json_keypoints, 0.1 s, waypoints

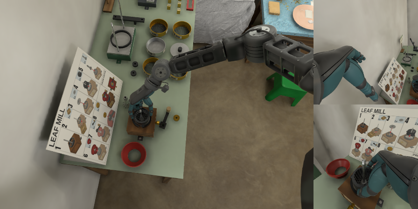R 537 -310 112, -15 49 -86, 96 27 -1, 42, tips 14 8 124, 16 85 125, 6 45 63, -10 43 56. L 650 40 703, 3 -33 -94, -77 60 -23, 96, tips 15 12 123, 21 -106 124, 4 -106 125, -13 -107 122. Camera 439 7 1022, 4 -38 -92, -99 -12 1
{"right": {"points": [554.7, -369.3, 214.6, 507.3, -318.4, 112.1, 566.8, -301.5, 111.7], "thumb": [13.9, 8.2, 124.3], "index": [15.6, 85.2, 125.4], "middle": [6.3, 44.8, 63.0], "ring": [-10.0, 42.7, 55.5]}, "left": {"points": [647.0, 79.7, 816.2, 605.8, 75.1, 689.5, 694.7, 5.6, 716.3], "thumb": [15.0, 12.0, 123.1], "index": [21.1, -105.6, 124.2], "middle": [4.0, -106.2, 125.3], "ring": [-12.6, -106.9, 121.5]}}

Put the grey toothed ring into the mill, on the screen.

{"right": {"points": [556.1, -367.6, 212.8, 516.0, -316.0, 109.4, 561.4, -302.4, 109.4], "thumb": [17.8, 41.2, 118.3], "index": [17.7, 53.2, 119.9], "middle": [6.3, 44.4, 63.0], "ring": [-9.9, 42.4, 55.9]}, "left": {"points": [647.1, 79.8, 816.1, 606.0, 75.1, 689.4, 694.9, 5.6, 716.2]}}
